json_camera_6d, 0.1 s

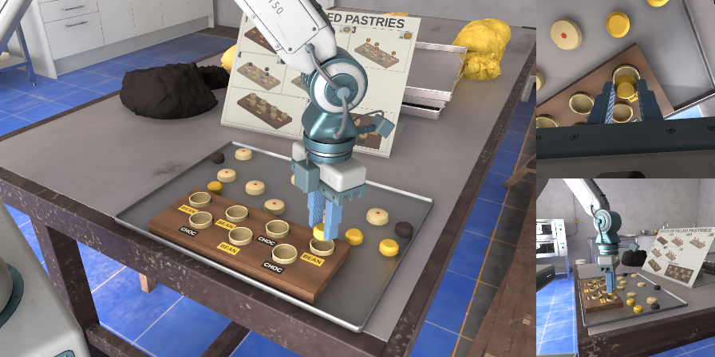R 82 69 679, 1 86 52, 51 44 -74, 27. Base. Camera 477, 0 -85 -52
{"arm": {"position": [0.082, 0.069, 0.679], "rotation": [0.862, -0.269, 0.431, 0.508, 0.441, -0.740], "gripper": 0.027}, "base": [0.000, 0.000, 0.000]}

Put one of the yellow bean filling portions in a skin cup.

{"arm": {"position": [0.083, 0.069, 0.679], "rotation": [0.861, -0.270, 0.430, 0.508, 0.448, -0.736], "gripper": 0.026}, "base": [0.000, 0.000, -0.001]}
